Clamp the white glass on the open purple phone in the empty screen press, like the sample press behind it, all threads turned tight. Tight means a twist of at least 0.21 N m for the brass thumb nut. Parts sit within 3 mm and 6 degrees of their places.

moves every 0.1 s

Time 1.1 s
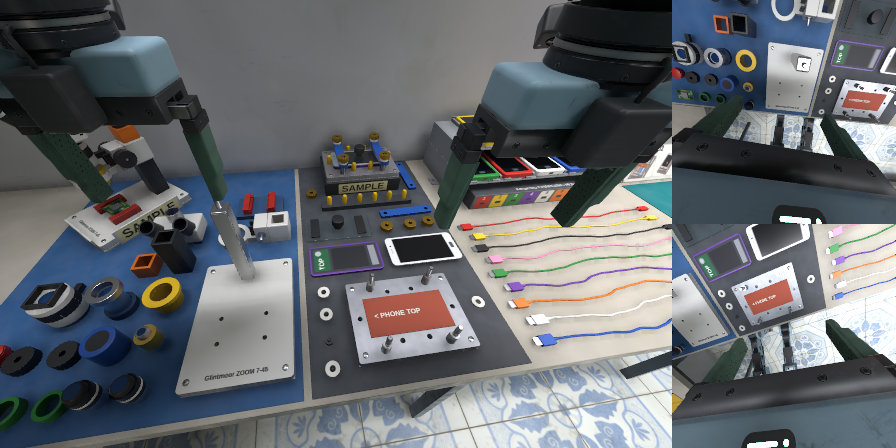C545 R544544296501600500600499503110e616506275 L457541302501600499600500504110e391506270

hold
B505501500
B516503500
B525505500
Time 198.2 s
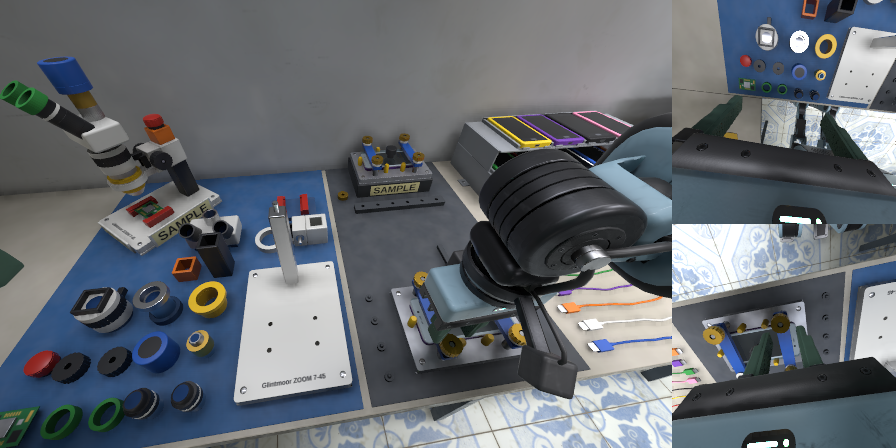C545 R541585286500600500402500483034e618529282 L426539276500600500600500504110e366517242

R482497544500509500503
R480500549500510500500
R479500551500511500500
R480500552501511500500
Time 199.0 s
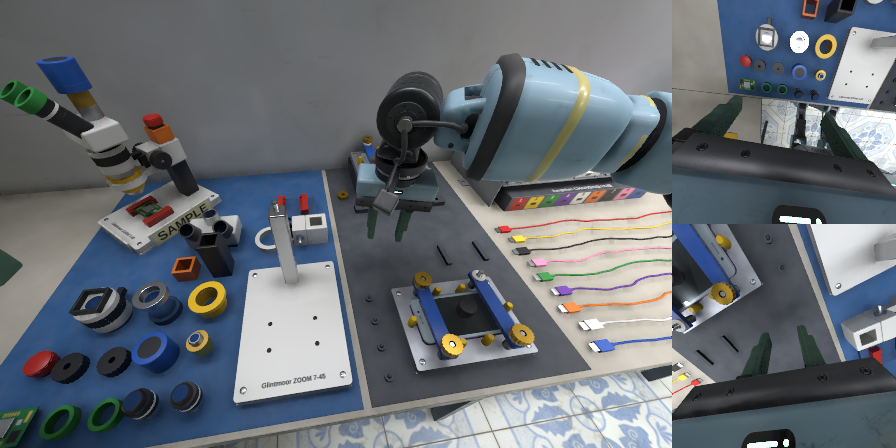C545 R523584330500600499401500514037e592529295 L426539276500600500600500504110e366517242

R480501552500511500503
R481502548501510500500
R482503545501509500500
R484508539501508500500
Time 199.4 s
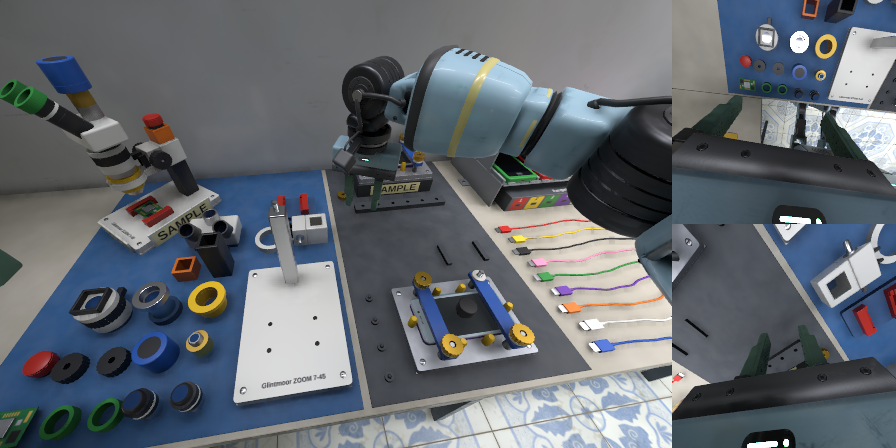C545 R515584351500600499404500530040e572531300 L426539276500600500600500504110e366517242

R487515532501507500500
R492518522501505500500
R496516510
R499510503
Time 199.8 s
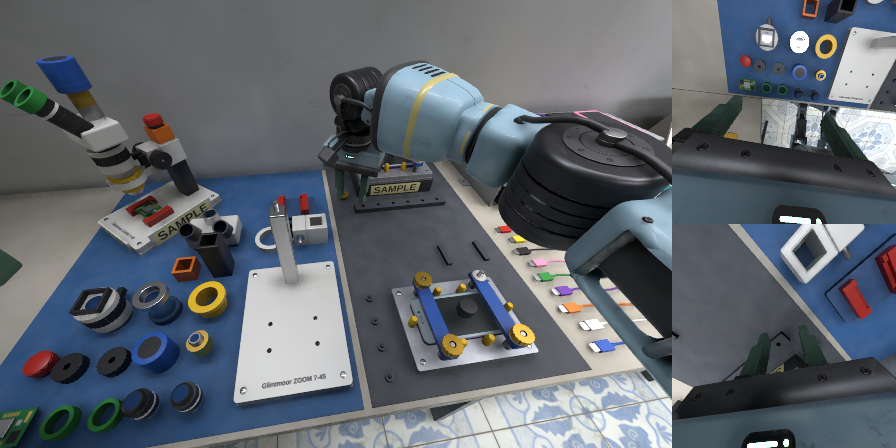C545 R511590360500600499407500537040e558536300 L426539276500600500600500504110e366517242

hold
hold
hold
B505501500
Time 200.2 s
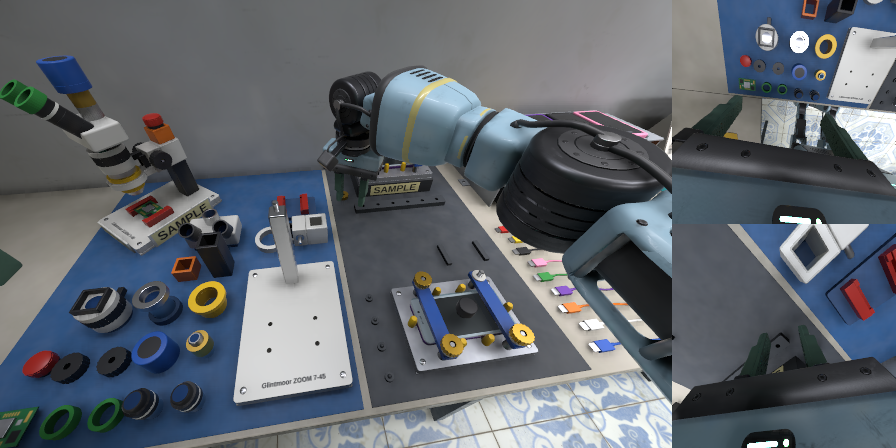C545 R511591361500600500407500536040e558536300 L426539276500600500600500504110e366517242

B518503500
B531506500
B535507500
B529506500
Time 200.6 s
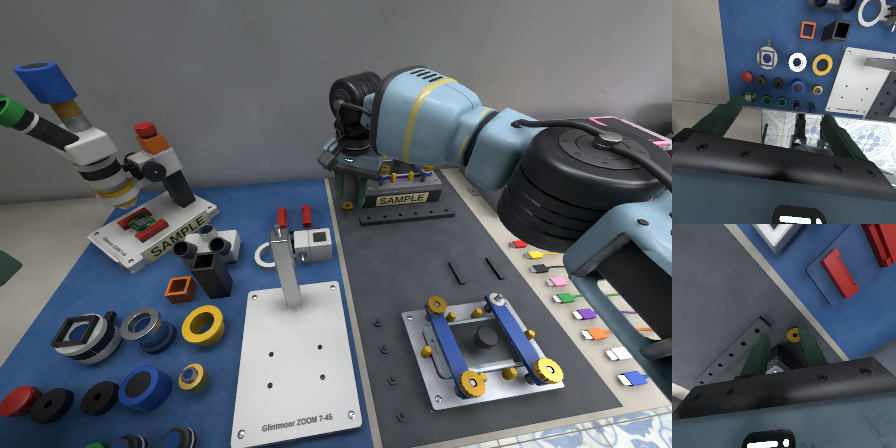C545 R511592361500600500407500536040e559536299 L426539276500600500600500504110e366517241

B515503500
hold
hold
hold
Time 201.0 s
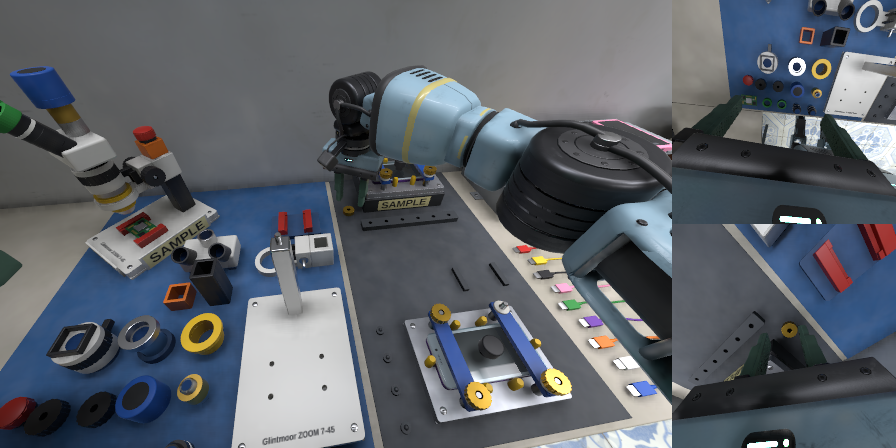C545 R511591361500600500407500536040e558536301 L426539276500600500600500504110e366517243

hold
hold
hold
hold
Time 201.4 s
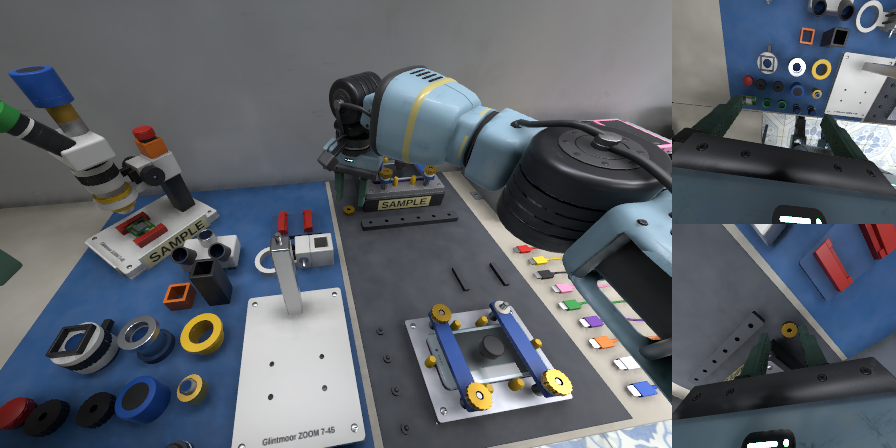C545 R511591361500600500407500536040e558536300 L426539276500600500600500504110e366517242

hold
hold
R499503505
R499506509
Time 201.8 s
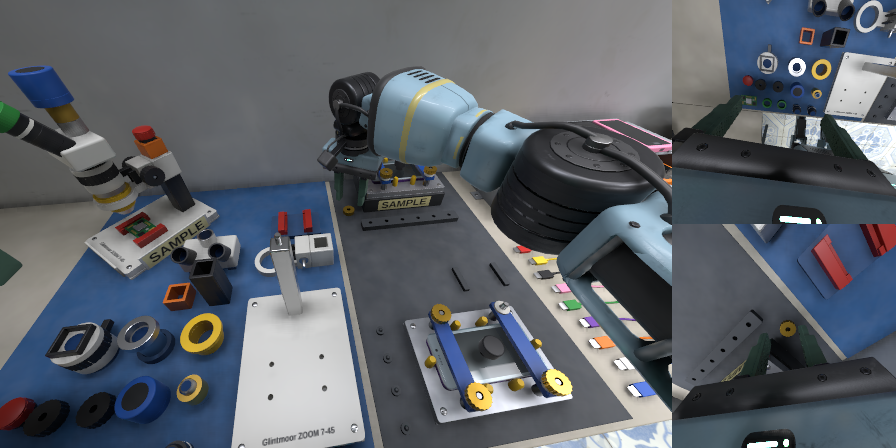C545 R510592362500600500407500536040e557536300 L426539276500600500600500504110e366517242

R499507508
R500507506
hold
hold
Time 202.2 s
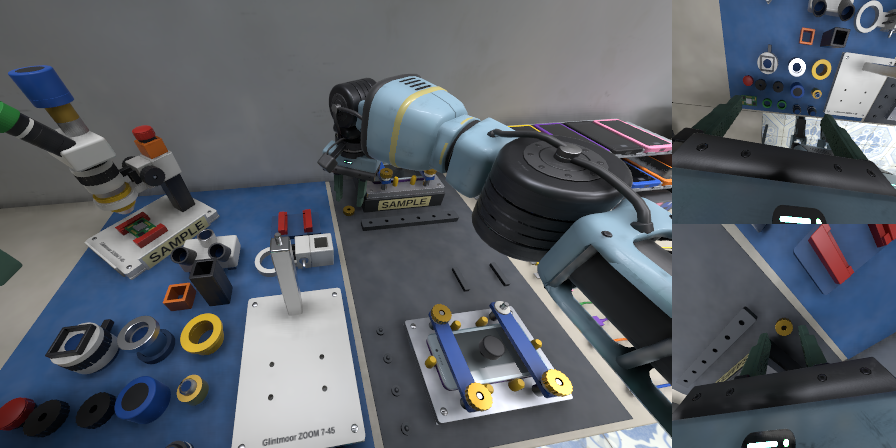C545 R510594364500600500407500536040e552538299 L426539276500600500600500504110e366517242

hold
R500500500
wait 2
R500504501
R500509501
R500516501
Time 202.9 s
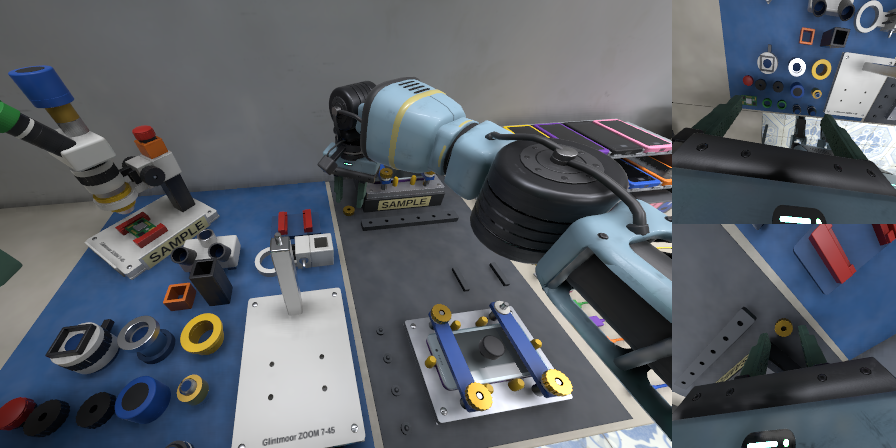C545 R510596364500600500407500536040e552539299 L426539276500600500600500504110e366517242

R500520500
R500518500
R500511500
hold
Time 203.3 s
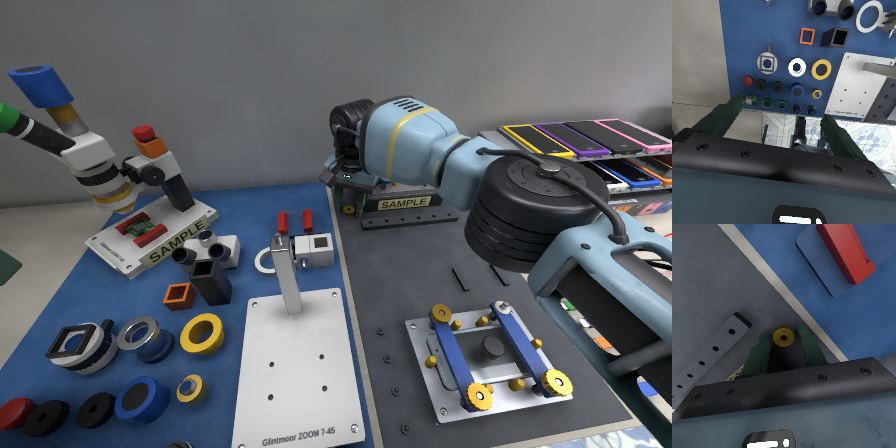C545 R511603364500600500407500536040e551543299 L426539276500600500600500504110e366517242

R500501500500501500500
hold
R499500500500500500474
hold
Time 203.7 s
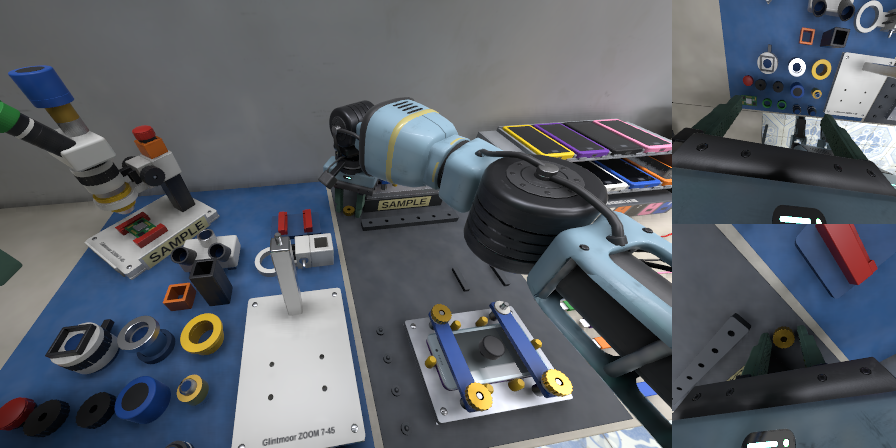C545 R510604364500600500407500537030e551543299 L426539276500600500600500504110e366517242

hold
hold
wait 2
R500495500
R500487500
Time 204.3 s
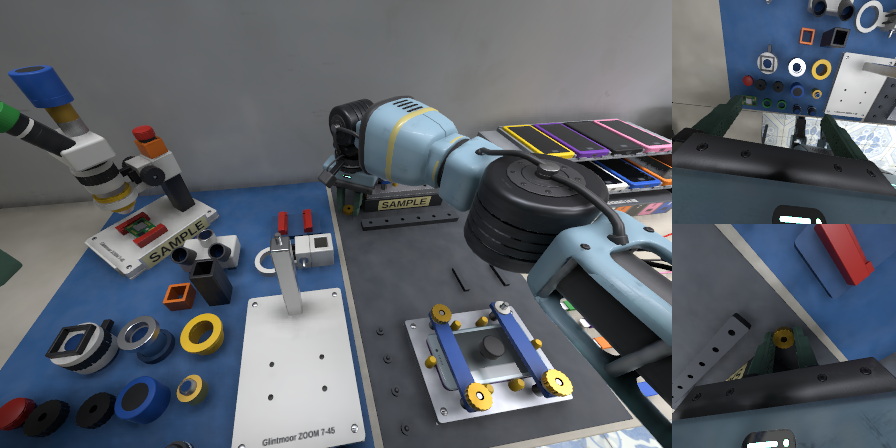C545 R510603364500600500407500537026e551543299 L426539276500600500600500504110e366517242

R501476499500499500500
R503468497500496500500
R509466490500487500500
R515469482500478500500
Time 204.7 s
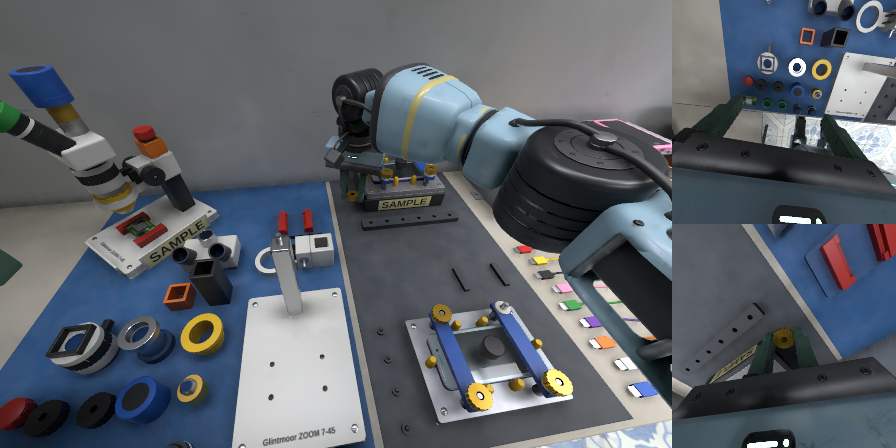C545 R513589361501600500403500524026e557536300 L426539276500600500600500504110e366517242

R521479476500470501500
R524489471500464501500
R528495467500459500500
R531498464500454500500
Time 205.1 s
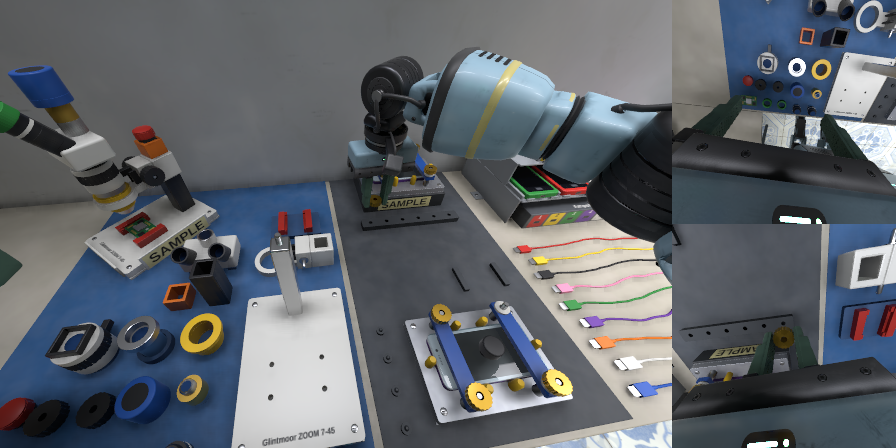C545 R524584348500600501405500467026e580532299 L426539276500600500600500504110e366517242

R533500461500451500500
R533501460499450499500
R533501460499449499500e544500482
R533501460500449500500e544499478
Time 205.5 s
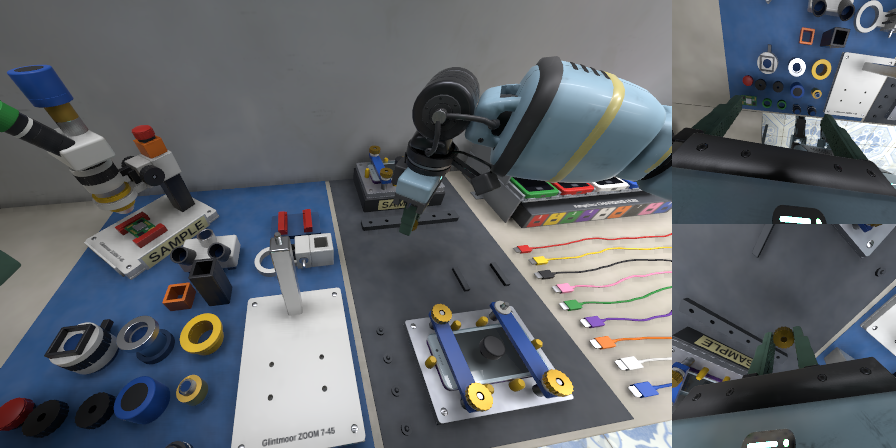C545 R539584331500600501454500411026e602532292 L426539276500600500600500504110e366517242

R534501460500449500500
R534500460500450500500
R534501460499450499500
R533501461499450499500
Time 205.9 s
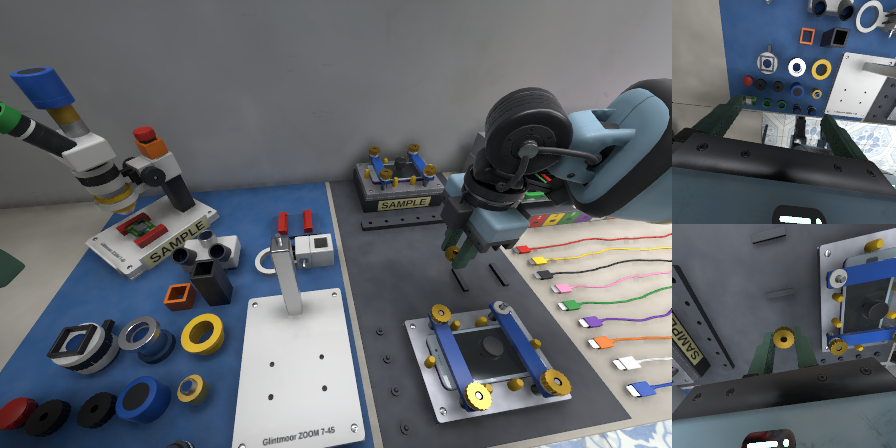C545 R553585314500600500528500404026e620534280 L426540276500600500600500504110e366518242

R532501462500451500500e535504466
R531501463500453500500e533502464
R526501468499460499500
R518501478499473499500
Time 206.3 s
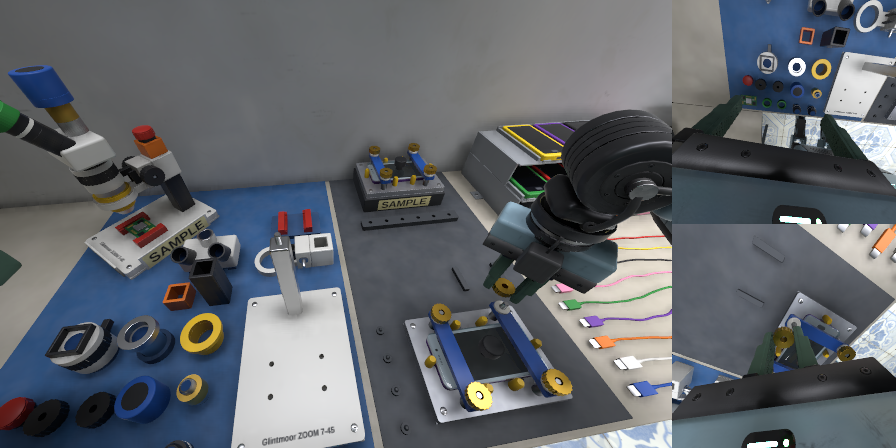C545 R566584299500600500580500440026e634535266 L426539276500600500600500504110e366517242

R510502489500485500500
R504505496500494500500
R501506499
R500506500
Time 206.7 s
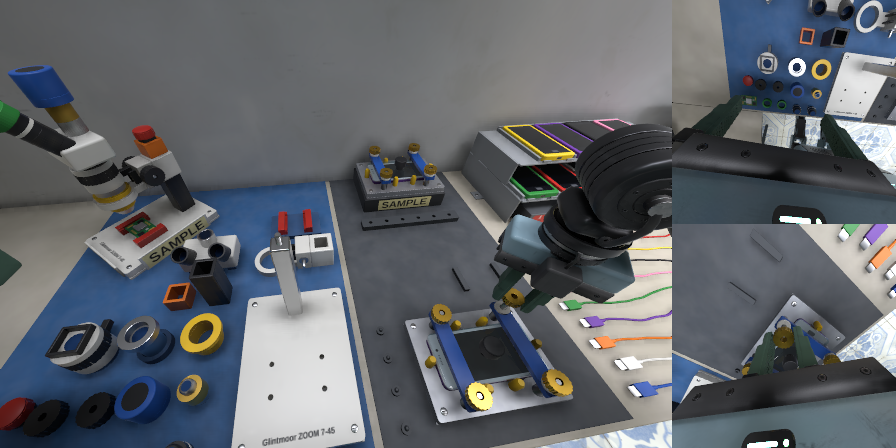C545 R567586297500600500585500448026e637536262 L426539276500600500600500504110e366517242

R500504500
hold
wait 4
R500501500
R500502500500499500500
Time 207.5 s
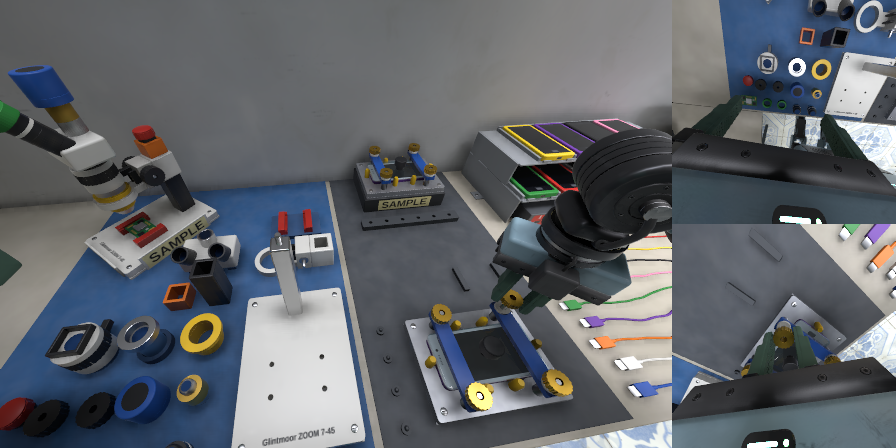C545 R567587297500600500585500447026e637537262 L426539276500600500600500504110e366517242

R500505500
R500507500
R500507500
R500506500
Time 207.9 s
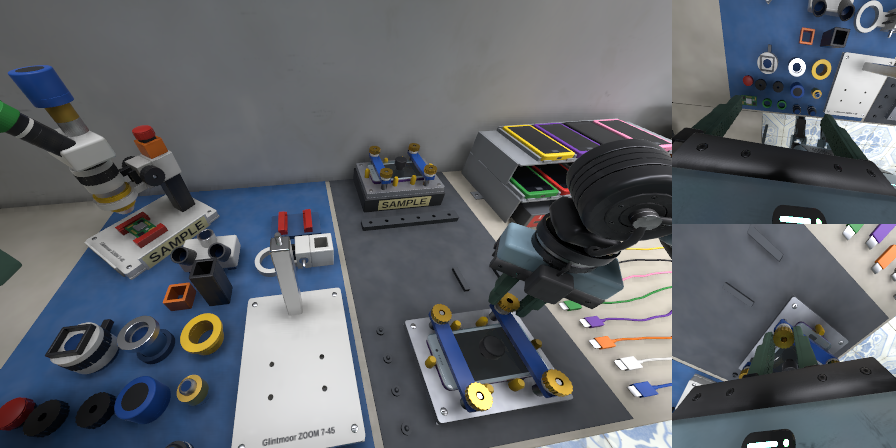C545 R567590297500600500585500448026e637538262 L426539276500600500600500504110e366517242

hold
hold
R500502501500525500500
R500502501500550500500e500497500
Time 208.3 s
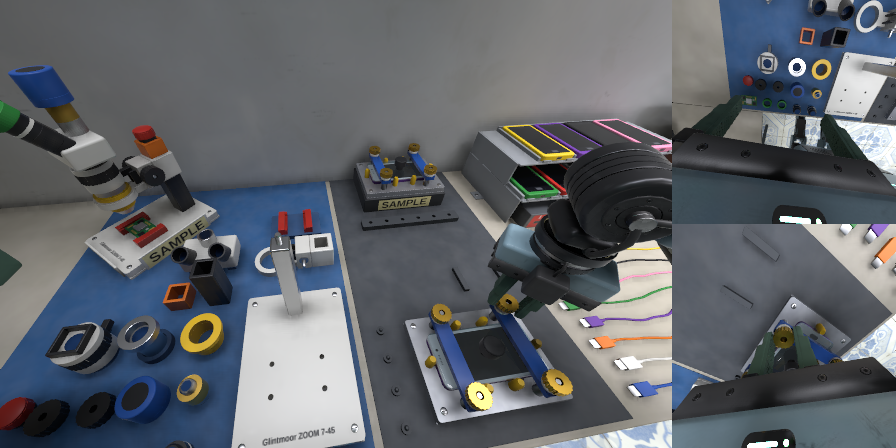C545 R567590297500600500577500436026e637538263 L426539276500600500600500504110e366517242

R500502501500558500500
R500502501500555500500
R501502501500534500500
R501501501500512500500
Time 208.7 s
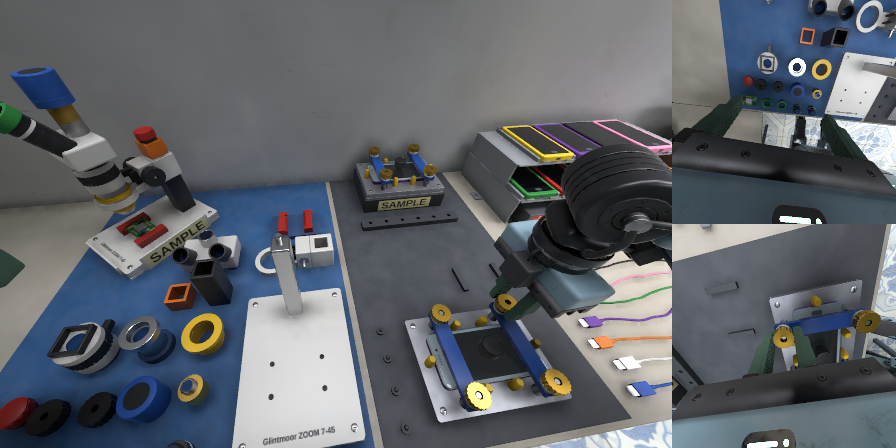C545 R567591297500600500518500402026e636538263 L426539276500600500600500504110e366517242

hold
hold
R501502501500500500510
hold
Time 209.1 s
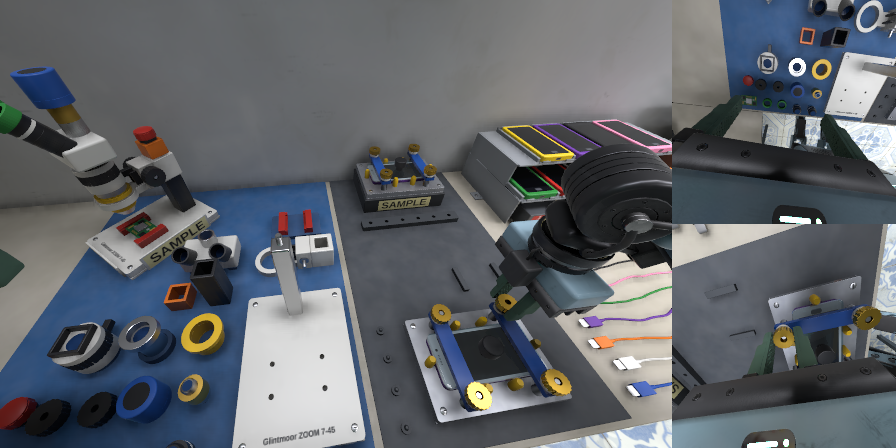C545 R568591297500600500513500401029e637538263 L426539276500600500600500504110e366517242

hold
hold
R499499500
R499499502
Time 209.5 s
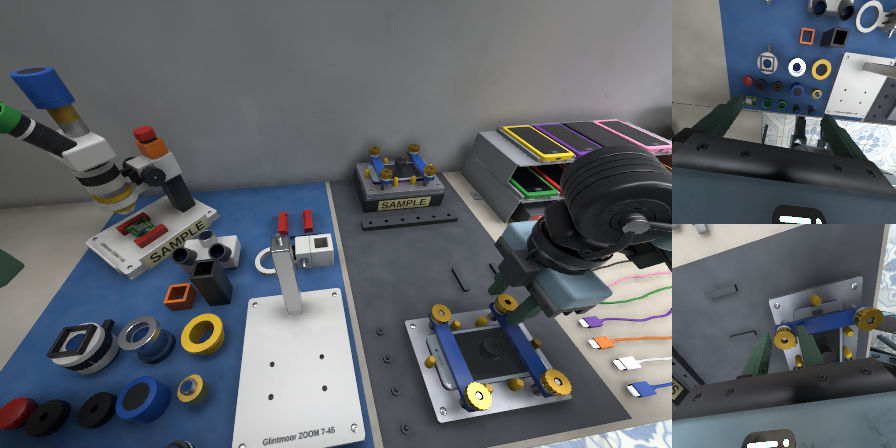C545 R568591297500600500513500401036e636539263 L426539276500600500600500504110e366517242

R498500505
R493500504
R488500502
R486500505
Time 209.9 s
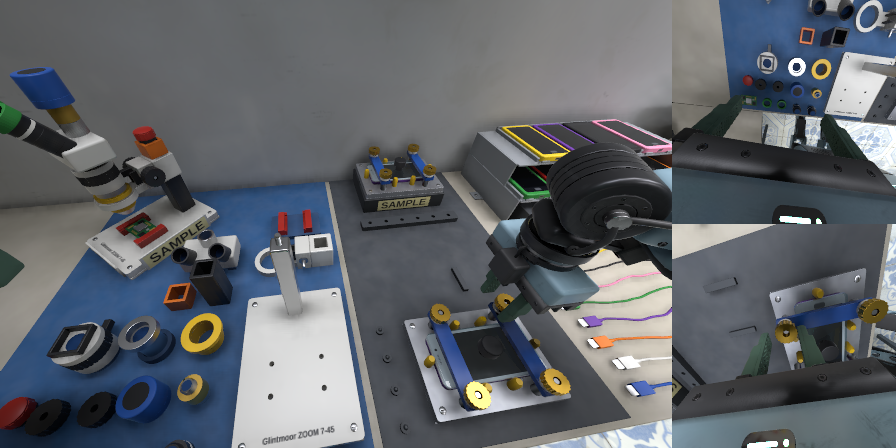C545 R564591298501600499513499401037e634539266 L426539276500600500600500504110e366517242

R487500510
R491499516
R497499518e495496507
R503500515
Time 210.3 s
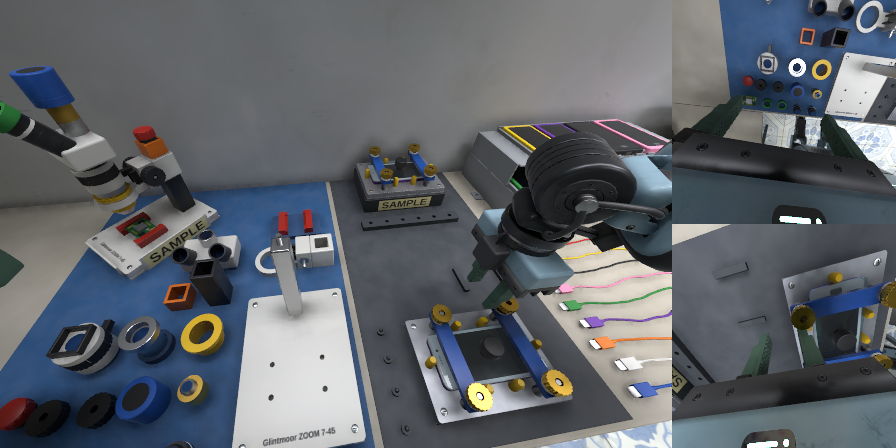C545 R561591304500600500513500401037e631538270 L426539276500600500600500504110e366517242

R507500512500500500500
R513500509
R517500505
R517500501
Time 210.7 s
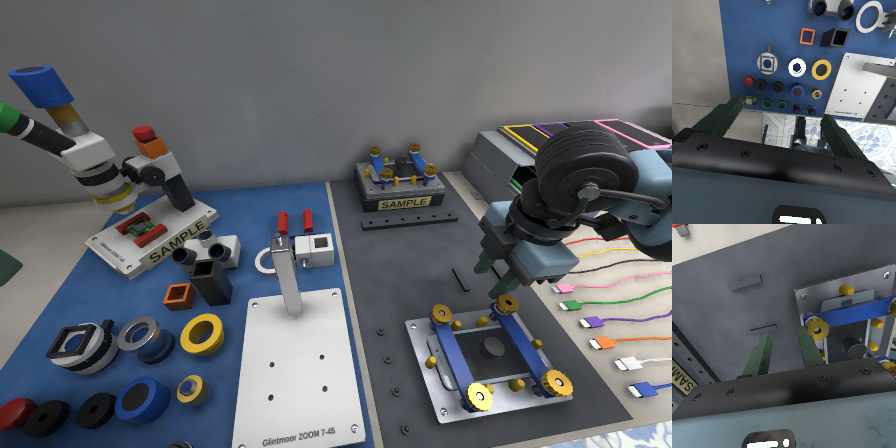C545 R566591307500600500513500401036e632538268 L426539276500600500600500504110e366517242

R516500499
R514500495
R512500490
R508500485
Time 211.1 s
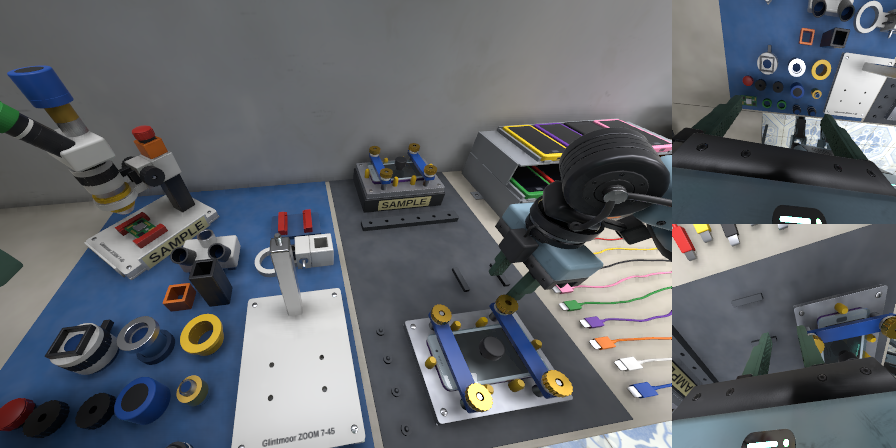C545 R572591305500600500513500401036e636538263 L426539276500600500600500504110e366517242

R503500483
R497499484
R492499486
R485499490
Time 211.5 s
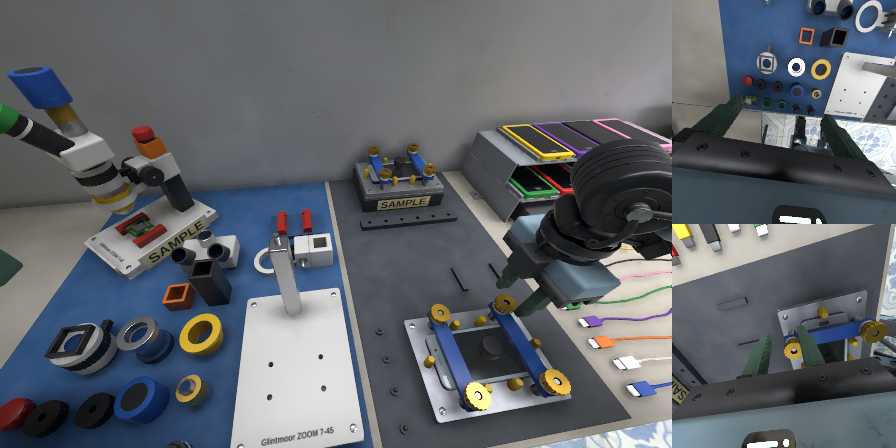C545 R572591300501600500513500401037e637539261 L426539276500600500600500504110e366517242

R481499495
R481499499
R483500501e492496512
R485500505
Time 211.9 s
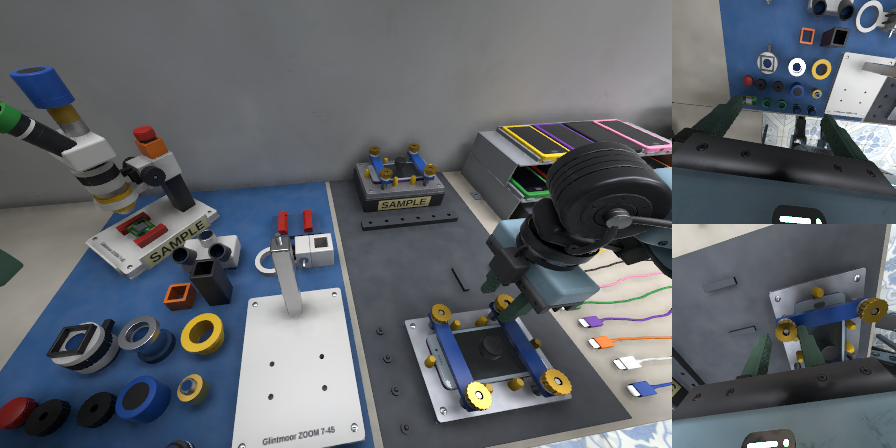C545 R564591298501600499513499401037e634538266 L426539276500600500600500504110e366517242

R487499510
R491499515
R497499518
R503500516
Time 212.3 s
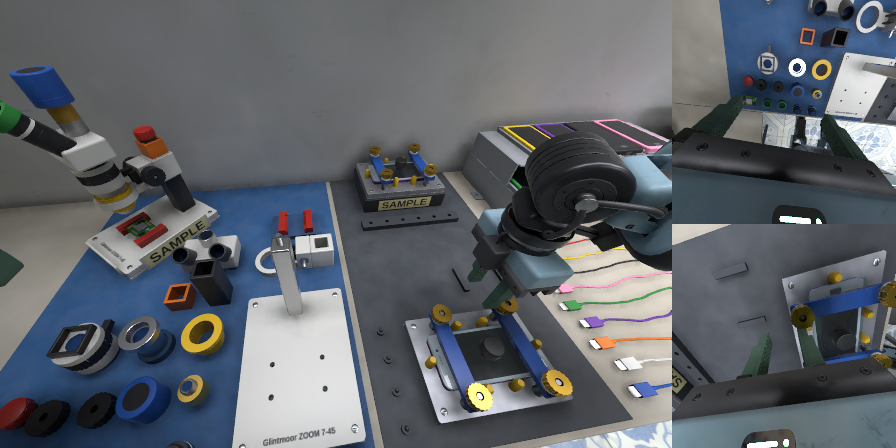C545 R561591304500600499513499401037e631538270 L426539276500600500600500504110e366517242

R507500512
R513500508
R517500504
R517500501
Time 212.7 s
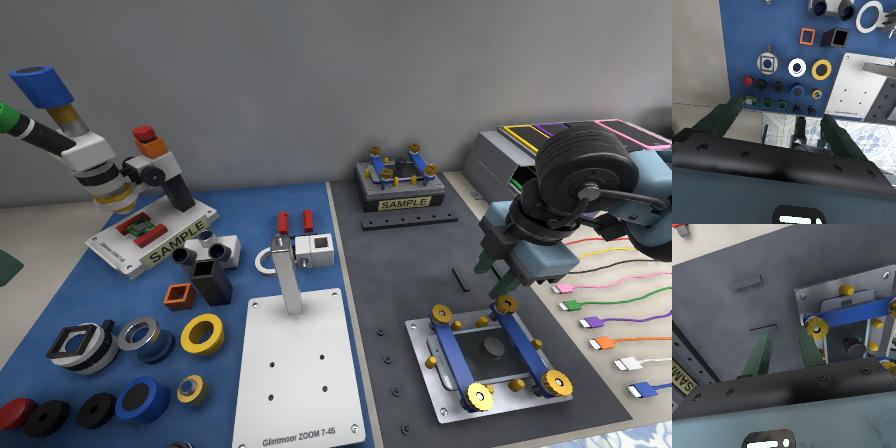C545 R566591307500600500513500401036e632538268 L426539276500600500600500504110e366517242

R516500499
R514500495
R512500490
R508500485
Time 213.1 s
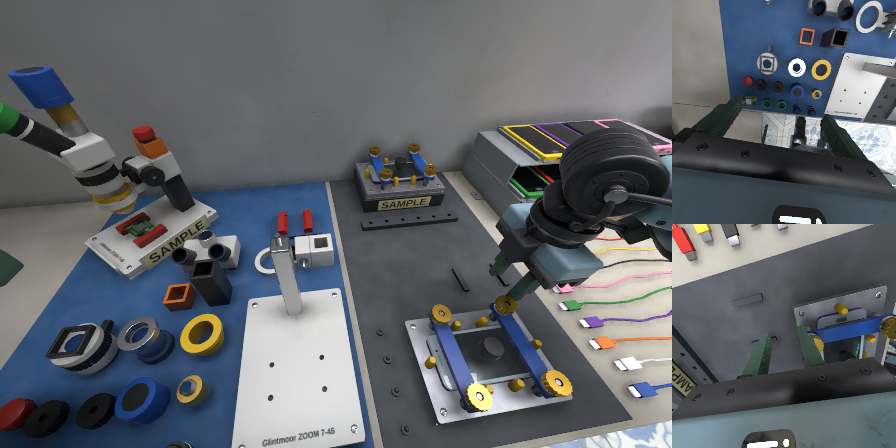C545 R572591306500600500513500401036e636539263 L426539276500600500600500504110e366517242

R502500483
R497500484
R491500486
R485500490
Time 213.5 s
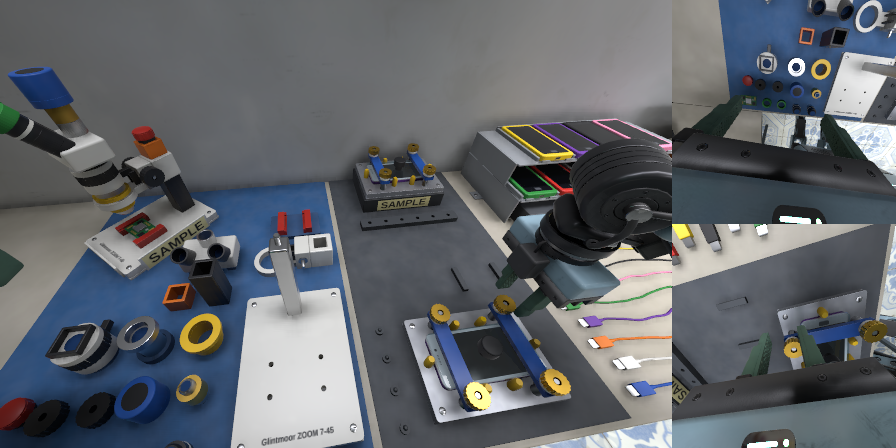C545 R571591299501600500513500401037e637539261 L426539276500600500600500504110e366517242

R482500495e495496509
R481499499
R483499501
R485499505
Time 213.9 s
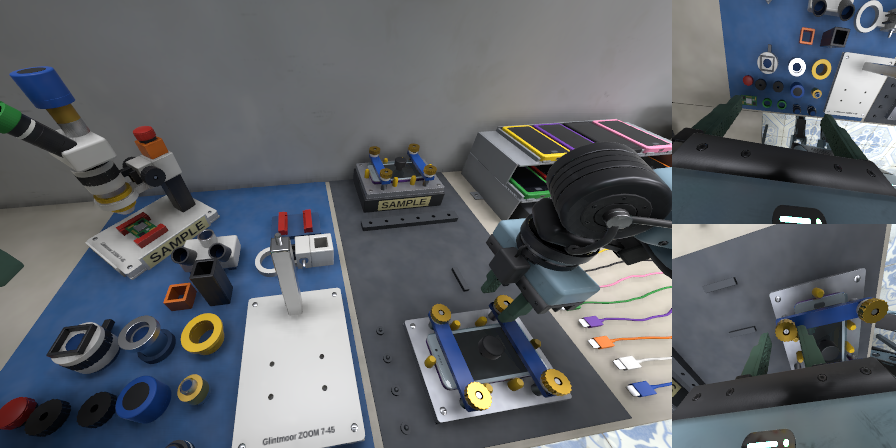C545 R564591298501600499513499401037e634538266 L426539276500600500600500504110e366517242

R487499510
R491499516
R497499518
R503500516
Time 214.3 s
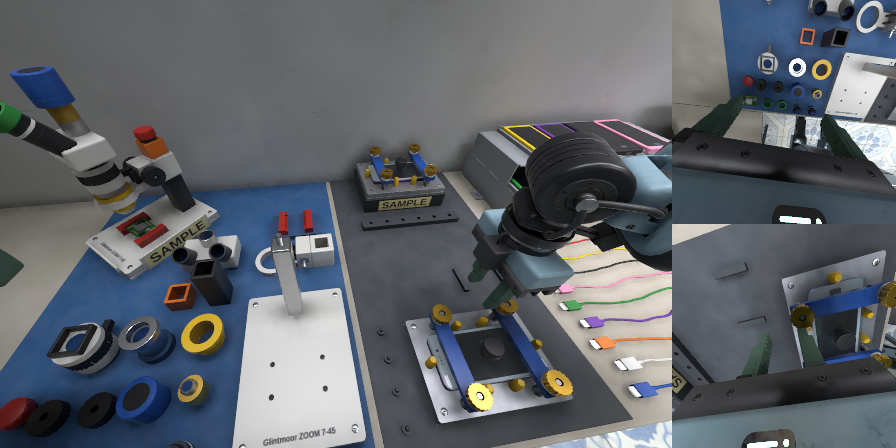C545 R561591304500600499513499401037e631538270 L426539276500600500600500504110e366517242

R505500512
R499500507
R492500500
R493500488
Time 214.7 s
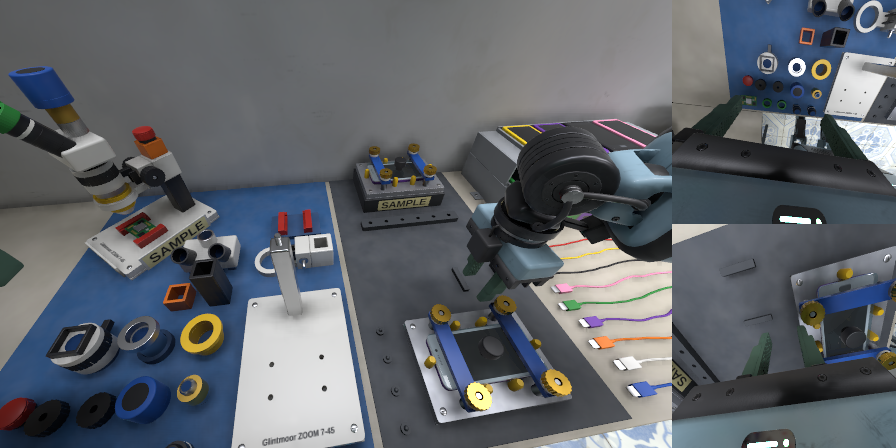C545 R560591305500600500513500401036e629538272 L426539276500600500600500504110e366517242

R499500478
R507500477
R513500483e512498484
R517500492e512498483
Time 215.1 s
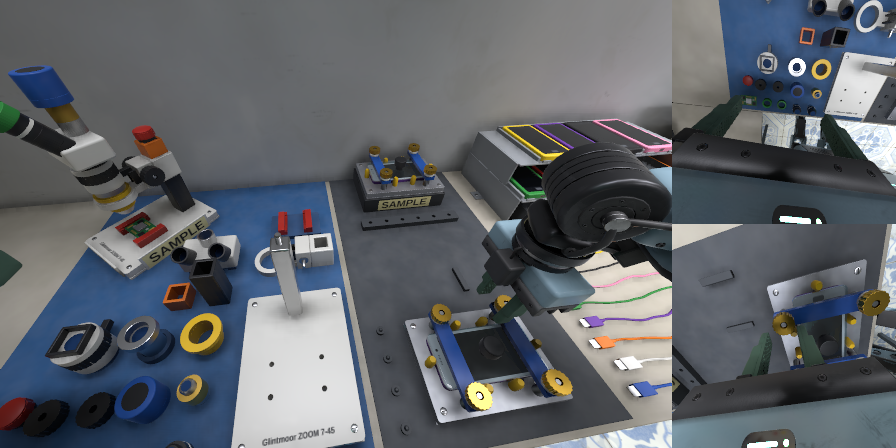C545 R564590297500600500513500401036e633537267 L426539276500600500600500504110e366517242

R517500498e510500485
R511501500
hold
R500499501
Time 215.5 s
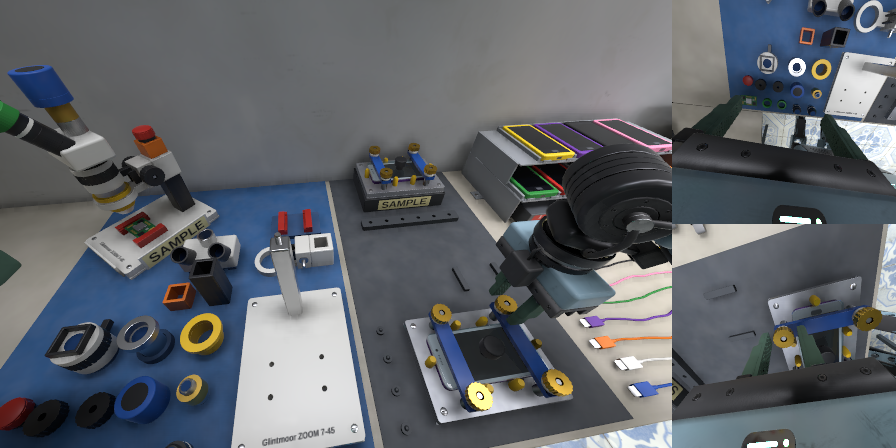C545 R568591297500600500513500401036e637538262 L426539276500600500600500504110e366517242

hold
R500500500500496500500
R500500500500476500500
R500500500500455500500
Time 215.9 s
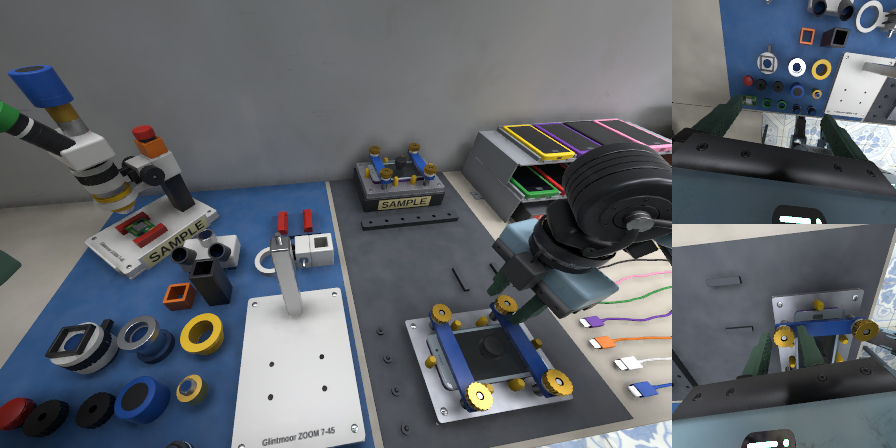C545 R568590297500600500538500407036e636538263 L426539276500600500600500504110e366517242

R500500500501446500500e499499500
R500500500501445500500
R500500500500444500500
R500501500500444500478
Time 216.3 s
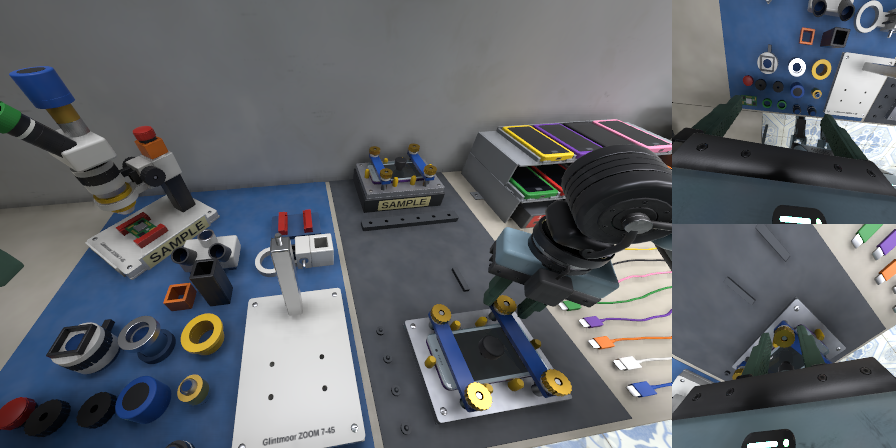C545 R567591297500600500594500466036e637539263 L426539276500600500600500504110e366517242

R500500500500461500500e500498500
R500500500500484500500
hold
hold
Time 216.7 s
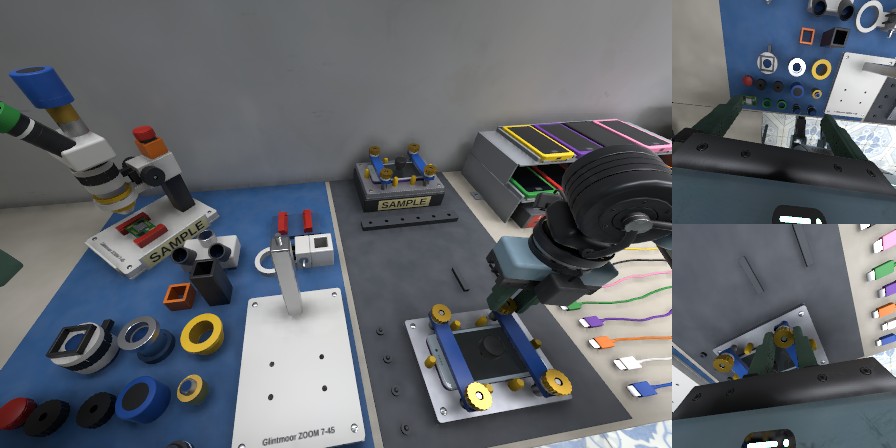C545 R568591297500600500600500491026e637538262 L426539276500600500600500504110e366517242

R500500500500516500500
R500500500500538500500
R500500500500551500500
R500499500500554500500e500497500
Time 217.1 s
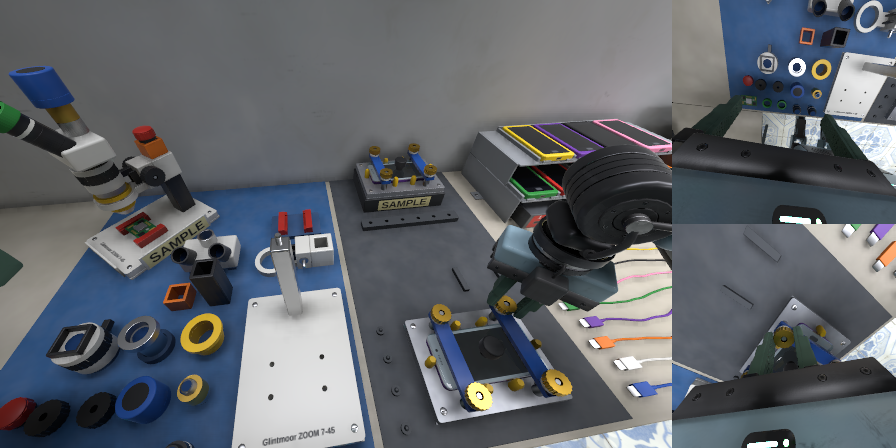C545 R568591297500600500578500437026e637539262 L426539276500600500600500504110e366517242

R500499500499554500500
R500499500499554500500
R500499500500554500500
R500499500500554500500e500497500
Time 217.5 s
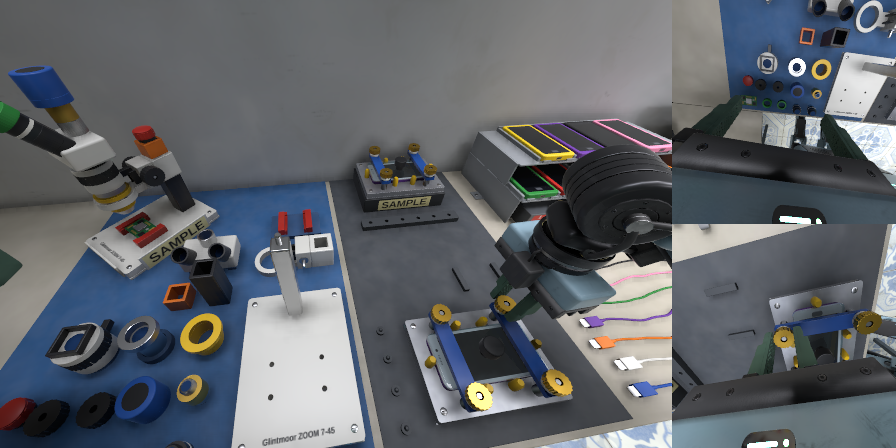C545 R568591297500600500507500400026e637538262 L426539276500600500600500504110e366517242

R500499500500554500500
R500499501500554500500
R500499501500554501500
R500499501500555501500e499496500
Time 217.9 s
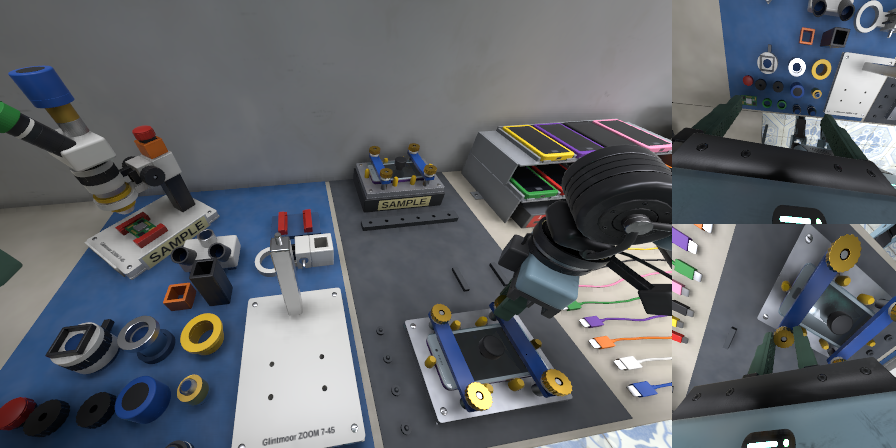C545 R568591297500600500432500427026e637538262 L426539276500600500600500504110e366517242

R500499501499554501500
R500499501499554501500
R500499501500549501500
R500499501500542500500
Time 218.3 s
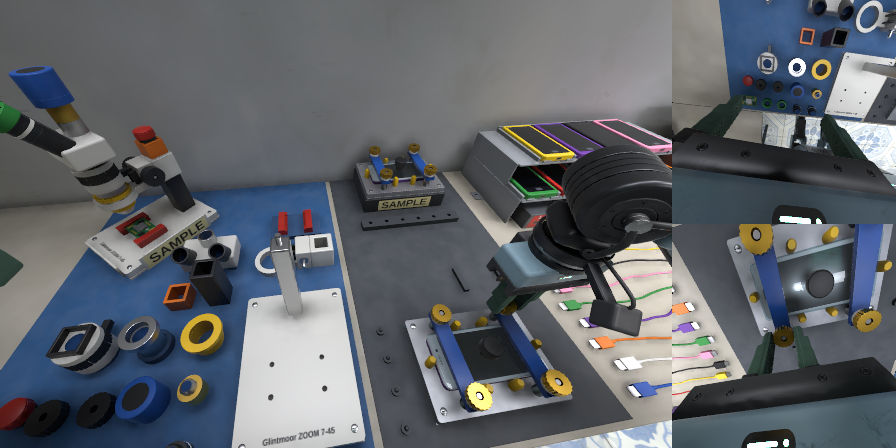C545 R568591297500600500400500492027e637538262 L426539276500600500600500504110e366517242

R500499500500532500500e500497500
R500499500500523500500
R500500499500514500500
hold
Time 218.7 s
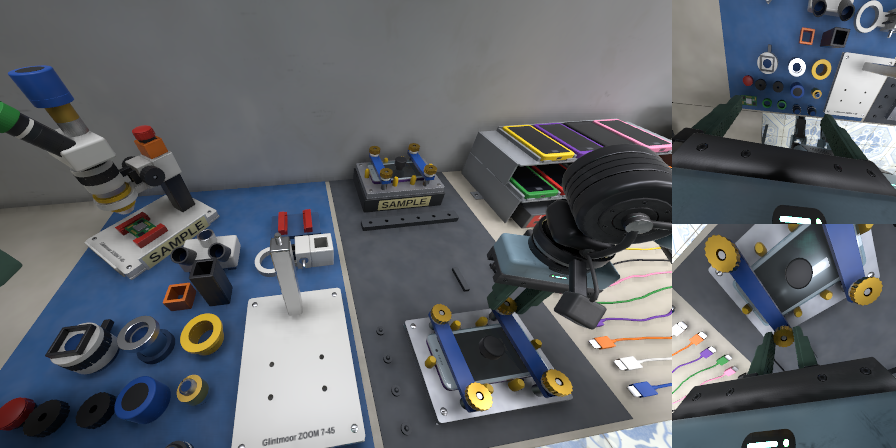C545 R568591297500600500402500519026e636537262 L426539276500600500600500504110e366517242

hold
R500500500499502500510
R500500500499502500508
hold
